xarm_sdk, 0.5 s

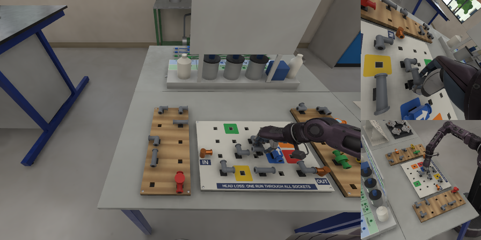R 372 -392 58, -1 0 -100, 87 49 -1, 13, tips 12 20 104, 13 55 105, 5 37 60, -8 34 53, -18 33 48. Base. Head -15 47. Camera 127 -24 568, 66 -17 -74, -25 -97 0
arm.set_servo_cartesian([372.3, -392.1, 58.3, -179.7, -0.2, 119.7])
arm.set_gripper_position(142)
arm.move_thumb(12.5, 19.7, 104.4)
arm.move_index(12.5, 54.8, 105.5)
arm.move_middle(5.1, 36.8, 60.3)
arm.move_ring(-8.4, 33.7, 53.4)
arm.move_little(-18.3, 32.8, 47.8)
base.move(0.0, 0.0, 0.0)
head.move(-14.7, 47.3)

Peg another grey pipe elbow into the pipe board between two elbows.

arm.set_servo_cartesian([373.9, -391.5, 58.5, -179.6, 0.0, 119.7])
arm.set_gripper_position(0)
arm.move_thumb(12.6, 22.9, 103.8)
arm.move_index(12.6, 52.0, 104.8)
arm.move_middle(5.0, 36.7, 60.1)
arm.move_ring(-8.5, 33.7, 53.3)
arm.move_little(-18.1, 32.8, 47.6)
base.move(-0.1, -0.1, 0.0)
